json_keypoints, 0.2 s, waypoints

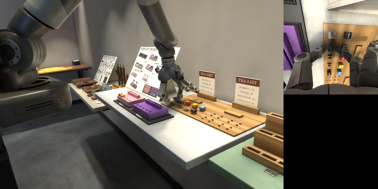R 622 -96 28, 12 -2 -99, 97 -19 12, 28, tips 0 -27 176, 30 120 161, 0 24 178, -30 125 157. Base. Camera -45 -681 327, 61 74 -29, 76 -65 -7
{"arm": {"points": [607.9, -94.1, 147.3, 599.1, -91.9, 25.2, 645.7, -100.9, 31.1], "thumb": [0.0, -26.9, 176.1], "index": [30.3, 119.8, 161.3], "middle": [0.0, 24.2, 177.9], "ring": [-30.3, 124.5, 157.2]}, "base": [0.0, 0.0, 0.000]}

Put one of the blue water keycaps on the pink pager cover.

{"arm": {"points": [608.2, -93.8, 147.0, 604.3, -92.6, 25.5, 641.4, -99.7, 30.2], "thumb": [0.0, -20.9, 176.1], "index": [30.3, 124.6, 157.3], "middle": [0.0, 20.2, 177.9], "ring": [-30.3, 123.9, 158.2]}, "base": [0.2, 0.0, 0.000]}
